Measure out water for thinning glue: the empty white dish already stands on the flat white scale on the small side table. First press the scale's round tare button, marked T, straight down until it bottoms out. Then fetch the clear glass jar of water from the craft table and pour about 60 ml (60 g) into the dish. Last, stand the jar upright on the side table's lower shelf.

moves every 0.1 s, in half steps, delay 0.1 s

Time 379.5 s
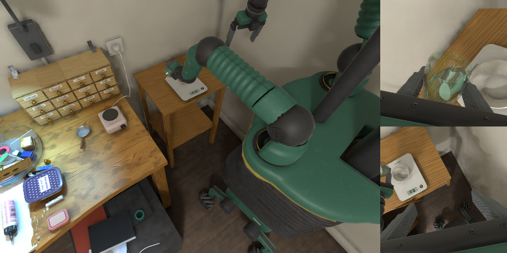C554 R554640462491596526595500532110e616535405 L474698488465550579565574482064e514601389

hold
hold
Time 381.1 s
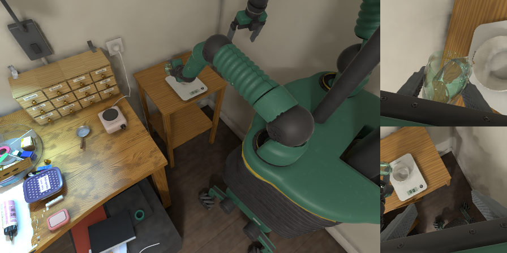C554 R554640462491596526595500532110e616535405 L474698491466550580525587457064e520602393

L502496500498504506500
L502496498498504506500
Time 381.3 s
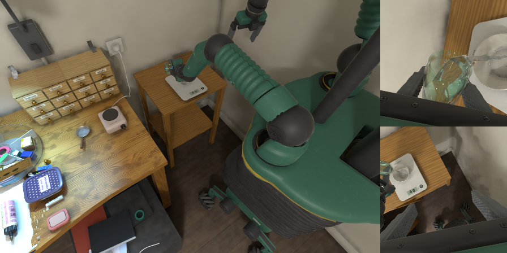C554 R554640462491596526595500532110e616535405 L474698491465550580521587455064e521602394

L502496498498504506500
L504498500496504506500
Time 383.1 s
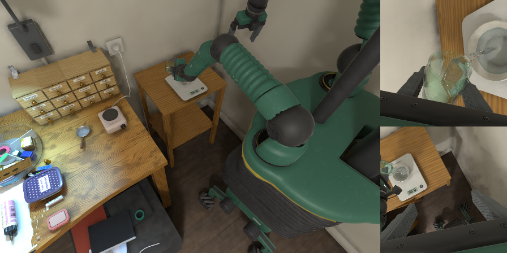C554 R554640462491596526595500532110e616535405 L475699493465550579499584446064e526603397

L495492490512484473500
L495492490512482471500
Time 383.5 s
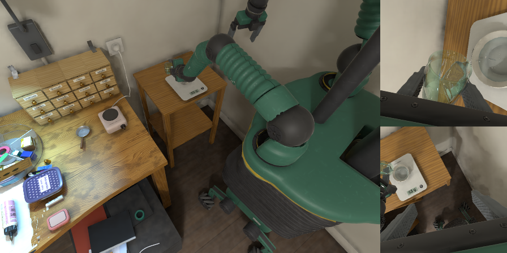C554 R554640462491596526595500532110e616535405 L474698491465550579523587456064e522602394

L497498490514482471500
L499500492514482471500
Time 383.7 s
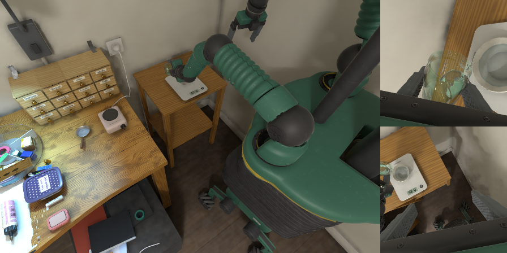C554 R554640462491596526595500532110e616535405 L474698490465550579536586462064e519602393

L501500492512484471500
L501498490512484471500
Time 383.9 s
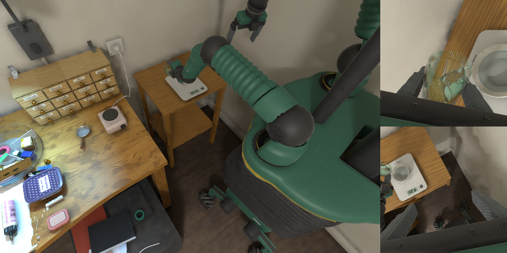C554 R554640462491596526595500532110e616535405 L474699490465550579544584468064e518602392

L501492492512482471500
L503488492512484473500
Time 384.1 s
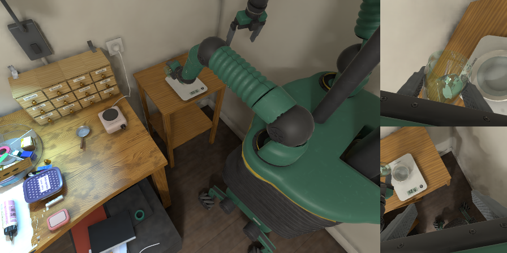C554 R554640462491596526595500532110e616535405 L474699489465550579558578476064e515602390

L502488494507490483500
hold
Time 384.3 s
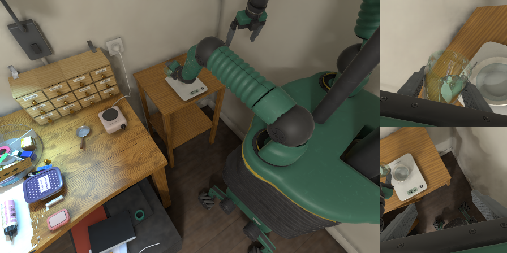C554 R554640462491596526595500532110e616535405 L474698488465550579564574481064e514601389

hold
hold
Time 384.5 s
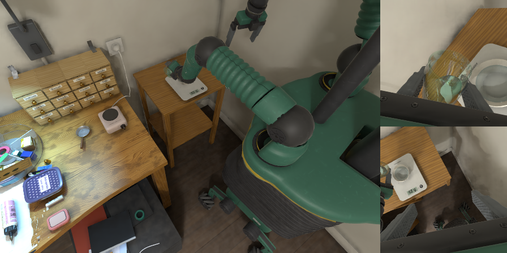C554 R554640462491596526595500532110e616535405 L474698488465550579564574481064e514601389

L502496498502500500500
hold
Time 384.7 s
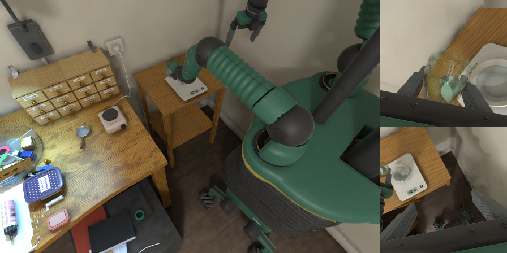C554 R554640462491596526595500532110e616535405 L474698488466550580564574482064e513601389

L502496498502498498500
L504494498502496494500
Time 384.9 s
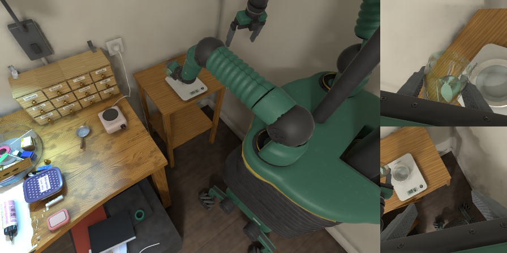C554 R554640462491596526595500532110e616535405 L474698488465550580565574482064e513601389

L504492498505494490500
L504488496509488481500
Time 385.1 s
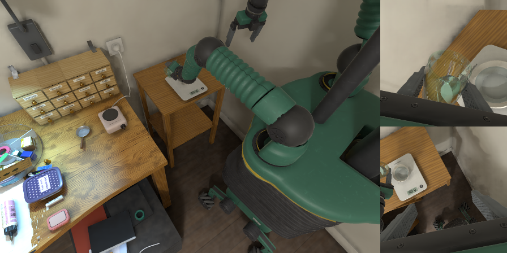C554 R554640462491596526595500532110e616535405 L474698488465550580567572484064e513601389

L507486491510484475500
L513486485512482471500e479494483
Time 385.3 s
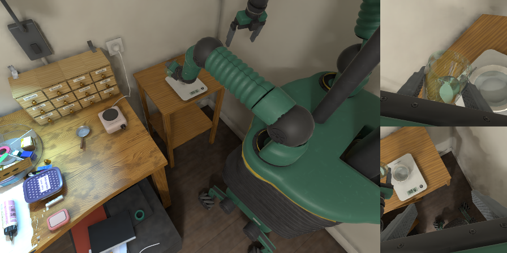C554 R554640462491596526595500532110e616535405 L475697488465550580573567490064e512601388

L524490472514482471500e474490476
L537496453514482471500
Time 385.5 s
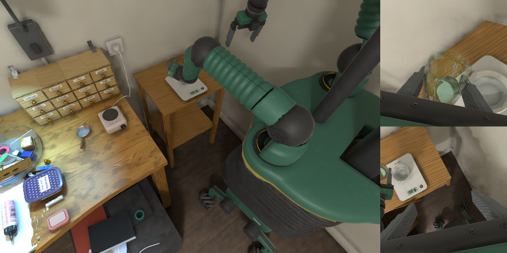C554 R554640462491596526595500532110e616535405 L477696485465550579582557501064e509598385

L550500434514482471500
L559502422514482471500
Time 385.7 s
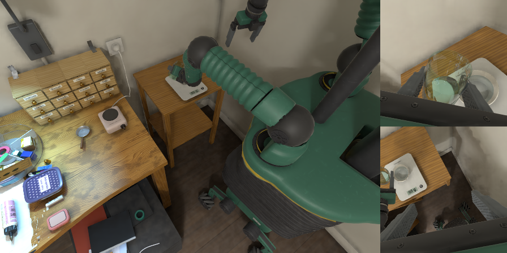C554 R554640462491596526595500532110e616535405 L482696478465549579588547509064e506596382

L564504415512482471500
L566508413512482471500e470500466
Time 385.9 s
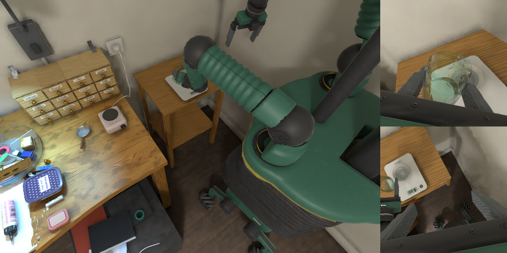C554 R554640462491596526595500532110e616535405 L487696471465549579590540516064e505595380

L566508413514482471500e465512462
L566508413514482471500
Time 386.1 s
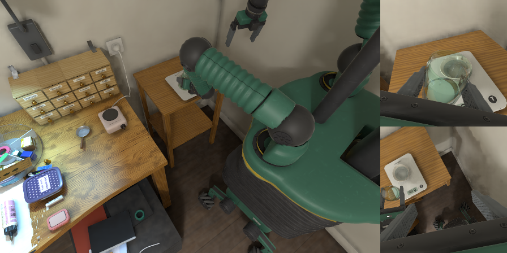C554 R554640462491596526595500532110e616535405 L494697462464550579593529524064e502594376

L564508413514482471500
L563506418514482473500
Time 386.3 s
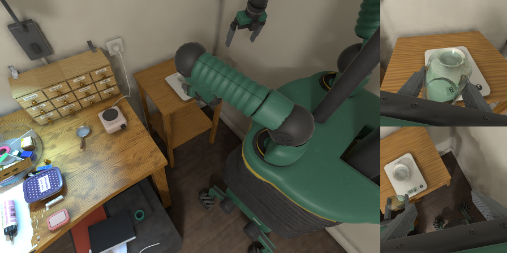C554 R554640462491596526595500532110e616535405 L502699451464550579593515533064e498597371

L553506430510484477500
L539502451507490483500
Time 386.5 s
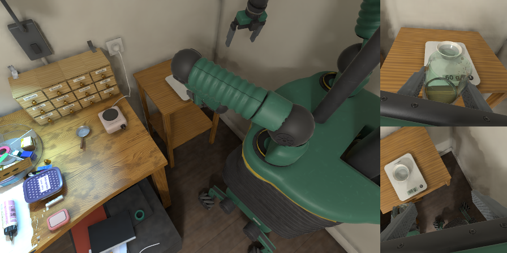C554 R554640462491596526595500532110e616535405 L507699444464550579592507538064e496599370

L524500470505494490500e489524485
hold
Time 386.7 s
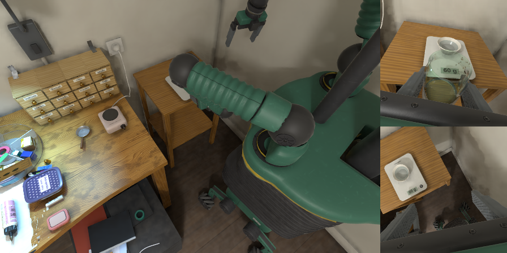C554 R554640462491596526595500532110e616535405 L511700439464550579591500542064e494602367

hold
L502498500
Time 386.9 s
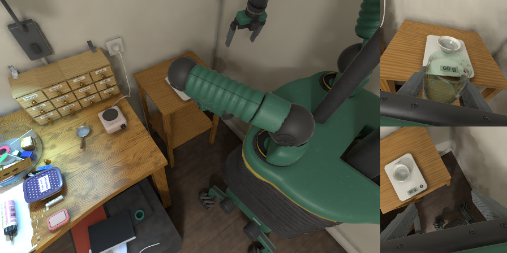C554 R554640462491596526595500532110e616535406 L511700439464549579591500542064e494603367

hold
hold
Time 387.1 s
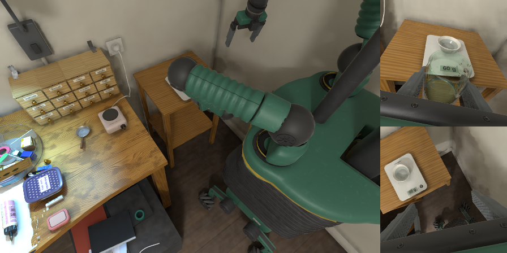C554 R554640462491596526595500532110e616535406 L511700439464549579591500542064e494603367

hold
hold
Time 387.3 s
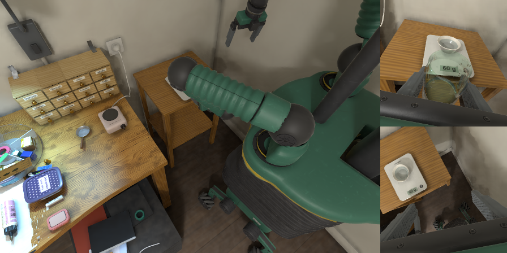C554 R554640462491596526595500532110e616535406 L511700439464550579591500542064e494603367

hold
R502498500 L502498500
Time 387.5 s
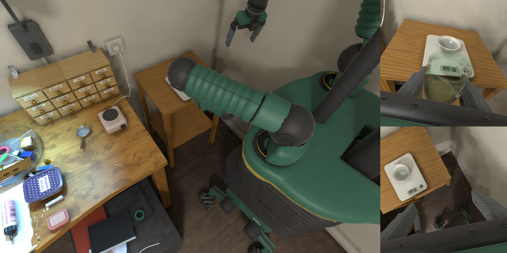C554 R554640462491596526595500532110e616535405 L511700439464550579591500542064e494603367

R502502500e498508504 L502502500e500506502
R502510500e498516504 L502510498e500512502
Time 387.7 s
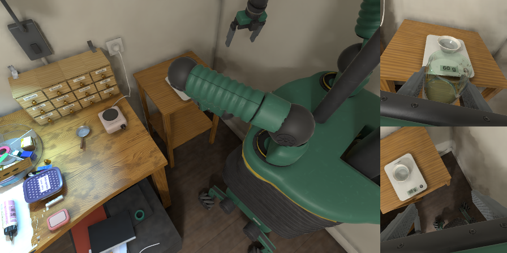C554 R554640462491596526595500532110e616535406 L511701439464549579591500542064e494603367

R504518498e498522502 L502516498e500520500
R502524498e498528502 L502522500e500526500
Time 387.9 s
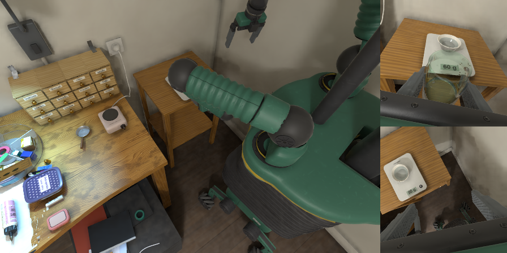C554 R554642462491596526595500532110e616537406 L511703439464550579591500542064e494606367

R502530498e498536502 L502528500e500532500
R502536500e498542502 L502536498e500540500
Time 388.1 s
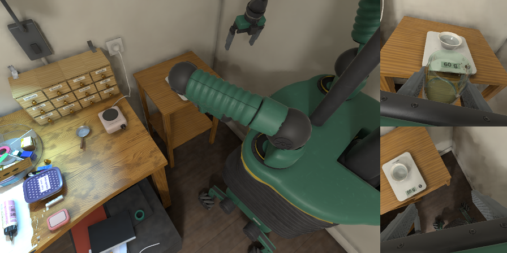C554 R554646462491596526595500532110e616541406 L511706439464550579591500542064e494609367

R502542500e496544502 L502542498e500544500
R502548498e492544505 L502548500e500550502
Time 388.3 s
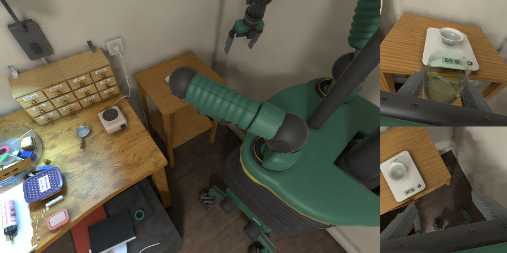C554 R554651462491596526595500532110e616546406 L511711439464550579591500542064e494614367

R502546498e494542504 L502544500e500548502
R502542498e496542502 L502540498e500544500
